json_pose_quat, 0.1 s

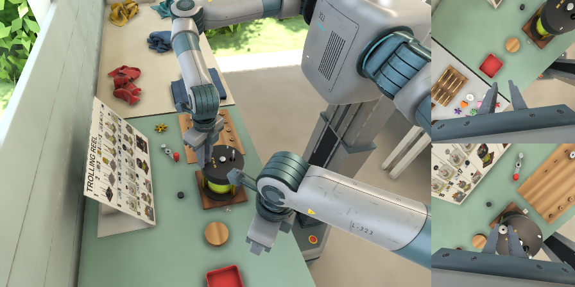R 514 101 176, 0 0 -100, -81 -58 0, 23. L 452 431 265, 0 0 -100, -63 -77 0, 31. Base. Camera 626 639 874, -18 -65 -74, -97 23 3
{"right": {"position": [0.514, 0.101, 0.176], "rotation": [0.000, -0.889, 0.457, 0.001], "gripper": 0.023}, "left": {"position": [0.452, 0.431, 0.265], "rotation": [0.000, 0.942, -0.337, -0.001], "gripper": 0.031}, "base": [0.000, 0.000, 0.000]}

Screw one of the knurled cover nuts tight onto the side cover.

{"right": {"position": [0.515, 0.100, 0.176], "rotation": [-0.001, -0.888, 0.460, 0.001], "gripper": 0.017}, "left": {"position": [0.453, 0.431, 0.265], "rotation": [-0.001, 0.942, -0.337, -0.001]}}
